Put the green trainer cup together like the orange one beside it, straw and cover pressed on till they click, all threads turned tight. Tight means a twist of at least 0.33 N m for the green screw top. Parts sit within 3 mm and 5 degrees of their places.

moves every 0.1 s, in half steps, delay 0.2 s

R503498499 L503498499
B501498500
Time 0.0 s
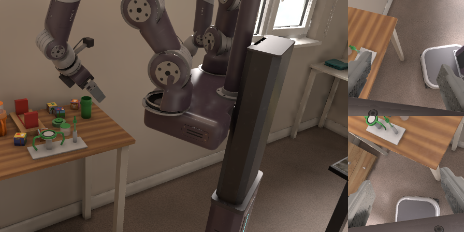C527 R497622566437578499524521595094e536508564 L448613500533575557573518434094e458507463

B503491499
B505482497
B507474496
R504502511 B510465495
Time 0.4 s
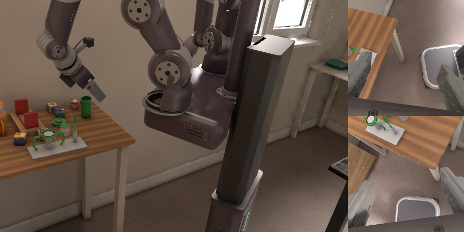C527 R497621567437578499524521595094e536508566 L449613502533575558573518434094e458507465

B513457494
B514451493
L499500502 B516445493
B517441492
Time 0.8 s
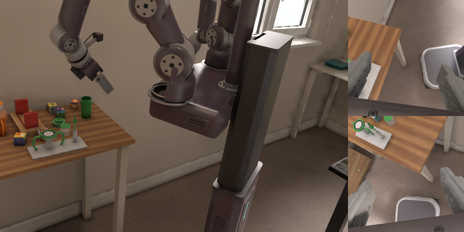C527 R502622585437578500526521594094e540508581 L453613521534575557572518433094e461507481

B518437491
B519435491
B520433491
B519433491
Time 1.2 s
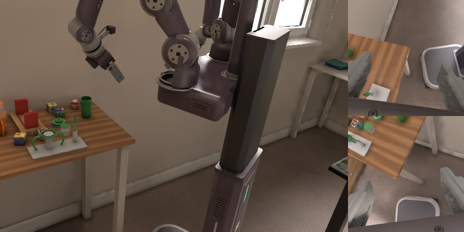C527 R509622613437578501528521594094e547508606 L458613550536575556570518431094e466507508

B519434491
B518437491
B517440491
B516446492
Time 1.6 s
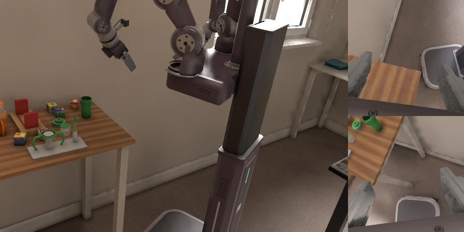C527 R519622644437578503531521593094e556508636 L466613582537575555568518429094e472507540

B515451493
B512457494
B510465496
B508473497
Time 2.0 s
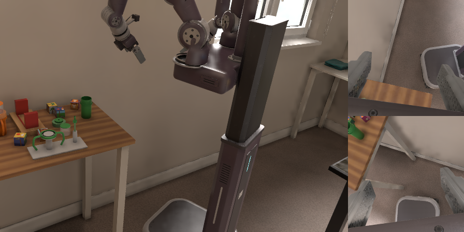C527 R527622668437578504533521592094e564508660 L473613608538575554566518427094e478507566

B506481497
B503490498
B505496500
B515497500
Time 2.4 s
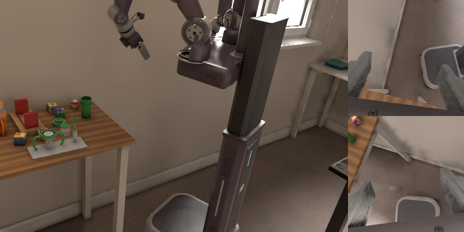C527 R531622679437578505534521592094e569508672 L476613619539575553566518427094e481507580

B526494500
B530493500
B522495500
hold
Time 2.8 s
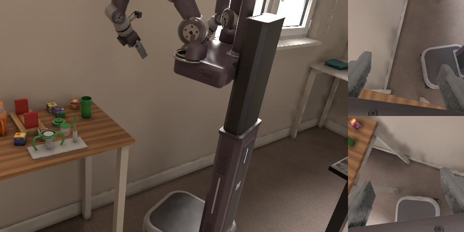C527 R526621683437578506534521592094e565508678 L471613623539575554566519427094e477507585

hold
hold
hold
hold
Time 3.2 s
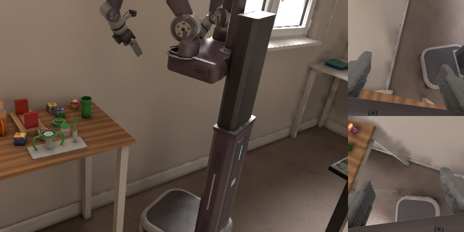C527 R523622688437578505534521592094e561508682 L468613628539575553566518427094e474507589

hold
hold
hold
hold
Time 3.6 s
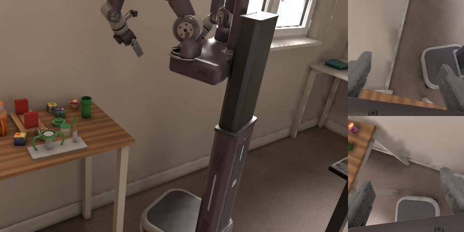C527 R522622687437578505534521592094e561508682 L467613627539575553566518427094e474507589

hold
R503502499 L501502498
R499516502e499516502 L499516502e499516502
R499532502e500532500 L499532502e500532500
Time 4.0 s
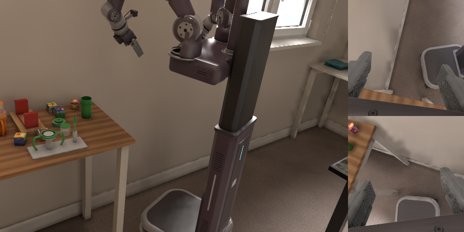C527 R523622687437578505534521592094e561508682 L468613627539575554566518427094e473507589

R500544500e499544502 L502544501e497544501
R501548498e497550507 L503548499e493546501
R503544499e497546505 L504544497e496544500
R503538499e501538498 L501538498e501540498
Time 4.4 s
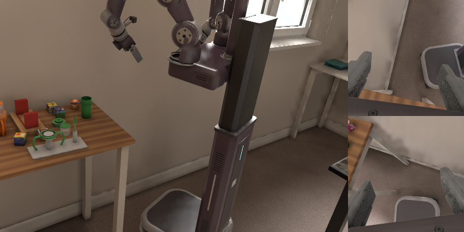C527 R523630687437578505534521592094e561514683 L468621627539575553566518427094e473513589

R503528499e505530489 L503528499e510534498
Re505514489 Le510518498
L503500499
hold
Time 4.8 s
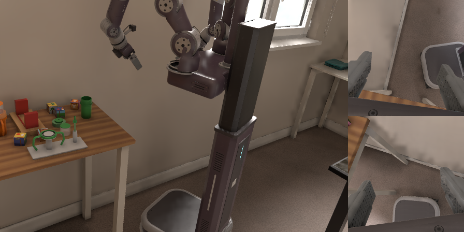C527 R523637687437578505534521592094e561523682 L468629627539575554566518427094e473522589

R501502498
hold
L497500496500498500500
L486508478500486500500
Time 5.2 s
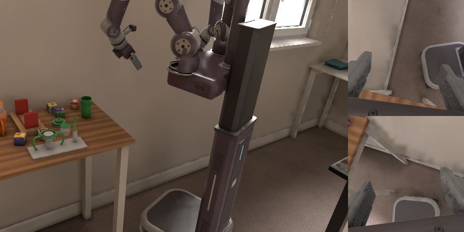C527 R523637687437578505534521592094e561524682 L468629627539575553566518427094e473523589

L472516457498468499497
L454526435496450500500
L440532418494434499500
L434534408494424499500
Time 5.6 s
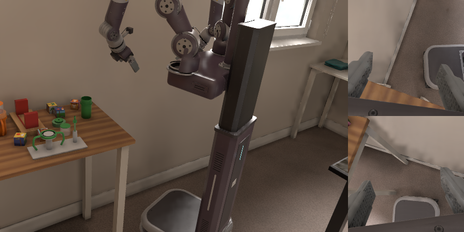C527 R523637687437578505534521592094e561524682 L463631621530575559577517439091e472523585

L431536404492420498496
L432538402491418496500
L432536402492418494500
L429536399492416494500
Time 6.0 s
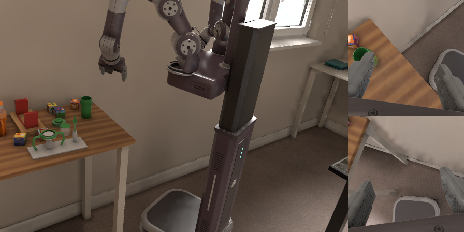C527 R523637687437578505534521592094e561524682 L448639601497578563598513489087e469527570

L432536398495416493497
L434536397495418491500
L433536394495420491500
L435536395497424492500
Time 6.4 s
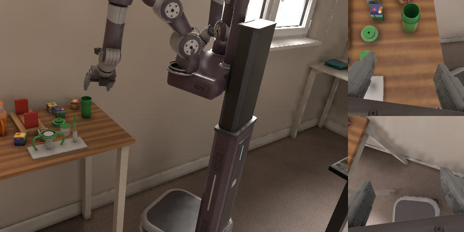C527 R523637687437578505534521592094e561524682 L434648580467581548588507548084e467532558

L437534396499428493500
L440536395499434493500
L441538398499438493500
L444546409501446494500
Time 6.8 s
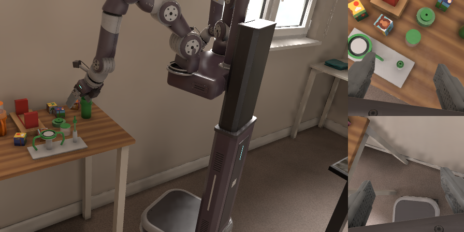C527 R523637687437578505534521592094e561524682 L420656558453585525551503586084e464539551

L450552425502456496500
L460550454501470498500
L470540483498484499500
L482522500
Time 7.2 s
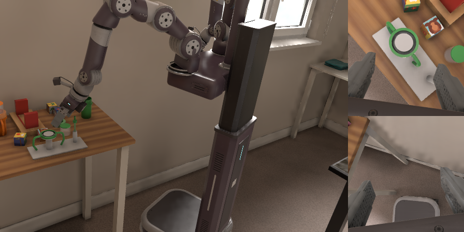C527 R523637687437578505534521592094e561524682 L409667540452587509517499599084e459550545

hold
hold
hold
hold
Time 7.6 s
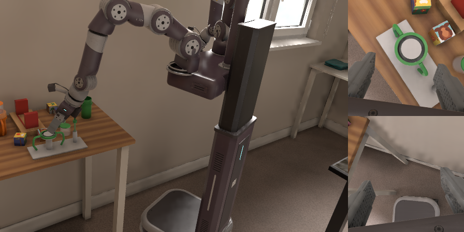C527 R523637687437578505534521592094e561524682 L406672539452587506513500599084e456556545

hold
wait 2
L504496502
hold
hold
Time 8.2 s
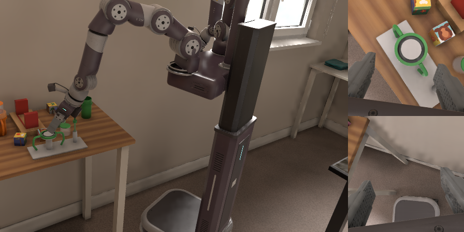C527 R523637687437578505534521592094e561524682 L406672539451587506513500599084e456556546

hold
L489516508
L477532515
L472540516
L474540512
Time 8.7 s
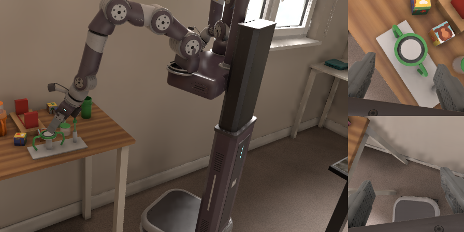C527 R523637687437578505534521592094e561524682 L405673540452587506513500599084e455557546

L476538508
L479536503
L481534502
L483528503
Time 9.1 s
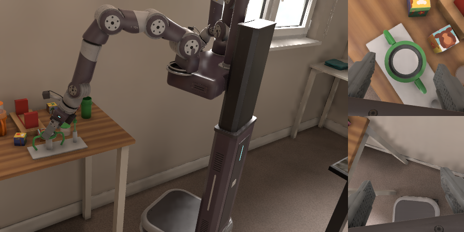C527 R522637687437578505534521592094e561524682 L399682542452587506513500599084e451567548

L492516503
hold
hold
L502496501502498501472
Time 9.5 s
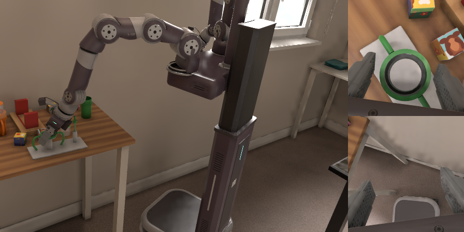C527 R522637687437578505534521592094e561524682 L396689543452587506513500599084e449574549

L502496501
hold
hold
hold
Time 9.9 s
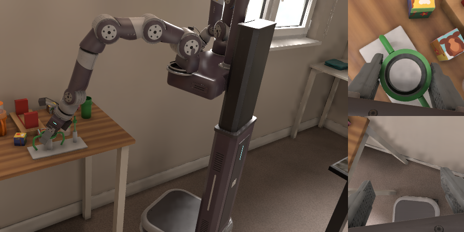C527 R523637687437578505534521592094e561524682 L396689543451587506512499599061e449574548

hold
L502470501
L502440501
L504418502500502500500
L505406504500506500500
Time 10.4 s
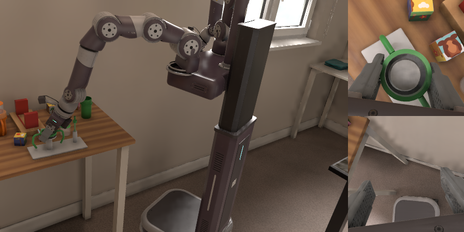C527 R522637687437578505534521592094e561524682 L395685543451587506512500599061e449572549

L505398507500512500500
L509400518499518497500
L515408547499530497500
L521422581501542498500
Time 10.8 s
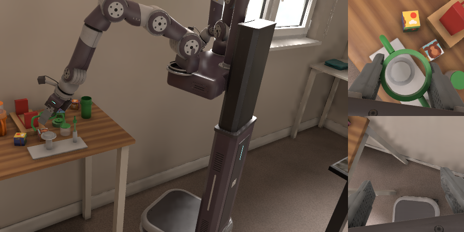C527 R523637687437578505534521592094e561524682 L396665543451587509518500598061e453555550

L528448607501550498500
L533472625500556500500
L535488630502560501500
L536498628503564499500
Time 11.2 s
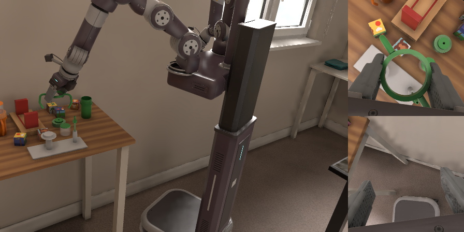C527 R523637687437578505534521592094e561524682 L400651561457587523547501588061e458541557

R502498501 L536506627501564498500
L536514627500564500500
L537522625500562500500
L536530622503560499500
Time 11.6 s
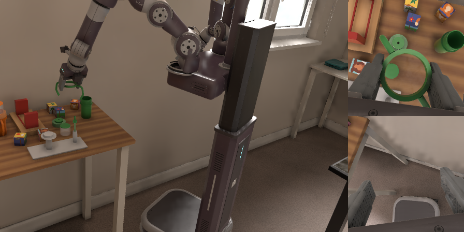C527 R523637687437578505534521592094e561524682 L406651588471587539581501558061e457539568

L535540615503554499500
L533546605500548500500
L526538579500536500500
L519528556502526501500
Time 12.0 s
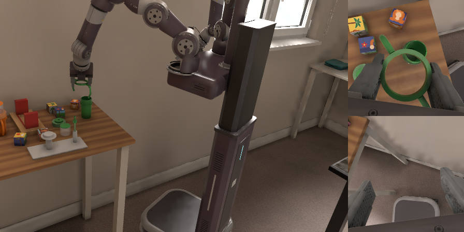C527 R523637687437578505534521592094e561524682 L414659613490587548598500520061e452546581

L512516530502514501500
hold
hold
hold
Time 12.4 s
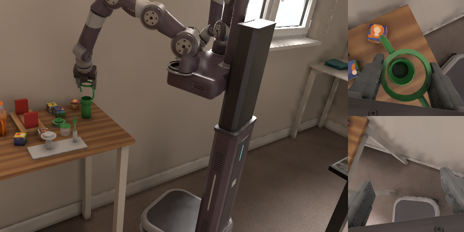C527 R523637687437578505534521592094e561524682 L416664624498587549600500504061e450552589

hold
hold
L501524498
L501552498
L499562497
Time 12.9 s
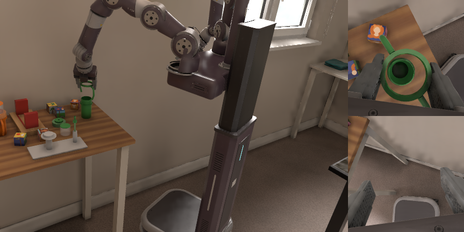C527 R523637687437578505534521592094e561524682 L417664624498587549600500504061e449552589

L499560497
L502552496
L504544497
L503540499
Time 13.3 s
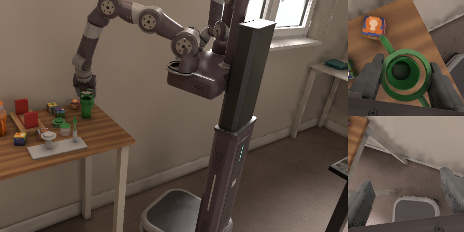C527 R522637687437578505534521592094e561524682 L416677623499587549600500504061e445563590

L500534500
L500520500
hold
hold
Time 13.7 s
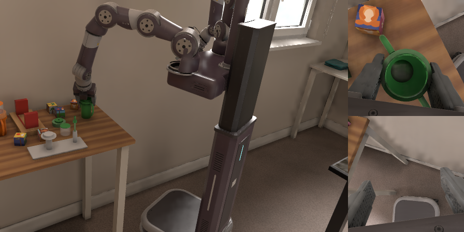C527 R523637687437578505534521592094e561524682 L416686623498587549600500504061e444571590

hold
hold
L502498501500500500517
hold
hold
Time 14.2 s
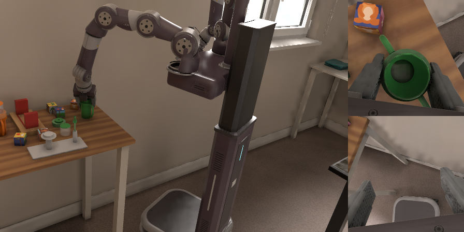C527 R523637687437578505534521592094e561524682 L416687623498587549600500504061e443572590

hold
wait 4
L504498497
hold
hold
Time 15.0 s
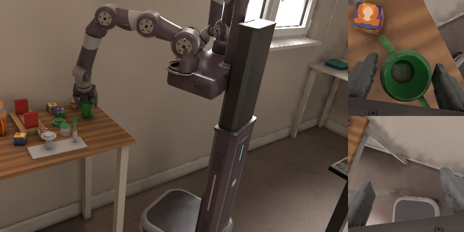C527 R523637687437578505534521592094e561524682 L416687623498587549600500504078e444572590

hold
R477510484501486503497 L502470501
R450520467503472504491 L501442498500498500497
R425528453505462507500 L492426489494490499500
R408534442506456512495 L479424474486480497497
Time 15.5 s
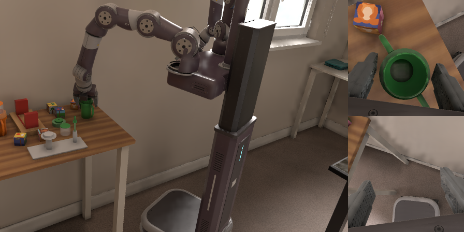C527 R520638686437577503530521593093e559525682 L416684623498587549600500504078e444570590

R399538438506456514500 L451444445474464494500
R398538435506460516494e425560477 L427476420467450491500
R396538434506462519500e441566467 L418512412462444486500
R396538434506464521495 L424540414461444483500
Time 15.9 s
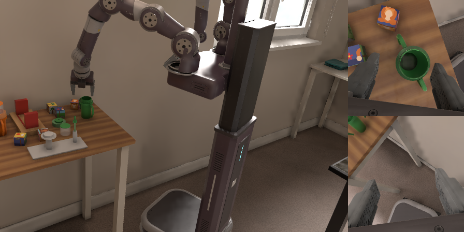C527 R502646675434574486500518598080e543535682 L411670617493592539598500520074e448556589

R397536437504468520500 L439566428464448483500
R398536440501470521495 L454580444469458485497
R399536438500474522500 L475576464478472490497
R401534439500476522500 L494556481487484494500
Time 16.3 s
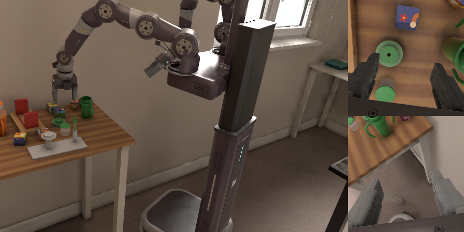C527 R479655661430565471472512595069e529549675 L395678600495599512583498556074e443568588

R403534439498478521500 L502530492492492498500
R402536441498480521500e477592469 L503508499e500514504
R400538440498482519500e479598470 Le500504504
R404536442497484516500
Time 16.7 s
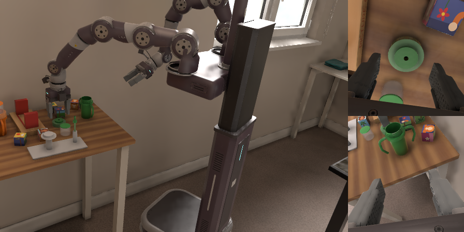C527 R457664648428555458454507588064e516565670 L391691595500600500574499567071e441585588

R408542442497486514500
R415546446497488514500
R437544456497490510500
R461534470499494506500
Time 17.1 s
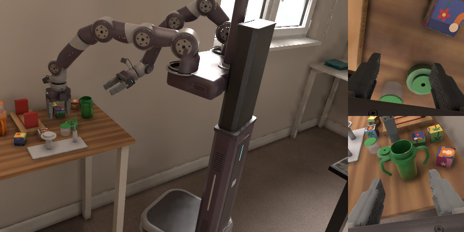C527 R435673635428545447442502581064e509586663 L391691596500600500574500567071e441585588

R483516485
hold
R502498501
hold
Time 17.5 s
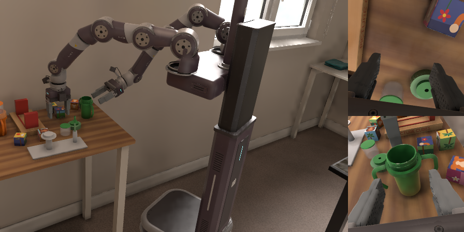C527 R425681627429541443438500578064e505600660 L391691596500600500574500567071e441584589

R504496502 L506496501500502500500
R514486509 L523490498500512500500
R520478514500502500500 L546482496500524500500
R505490503 L570478494500542500500
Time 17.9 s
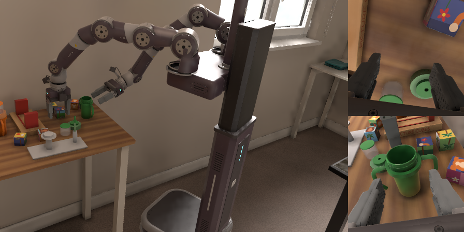C527 R425681628428541443438500578064e505600660 L391691596500600500574500567071e441584589

R490512488499498502500 L579482494500552500500
R488514488 L563502495501544498500
L537520498501530498500
L518518500
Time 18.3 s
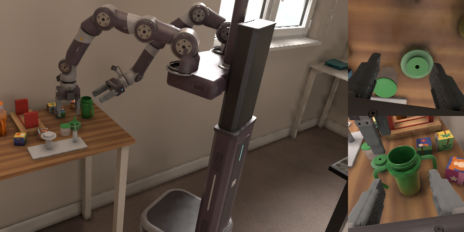C527 R425680628428541443438500579064e506599660 L404687594499600500590501544071e443571588

L508504502498504499500
R504498502
L503496499500500500500
hold
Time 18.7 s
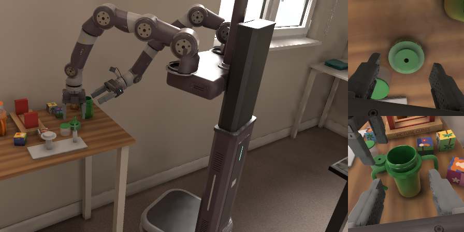C527 R424681627428540443438500578064e505600660 L409691594500600500595500531071e443572589

hold
L502498501
hold
R504496502
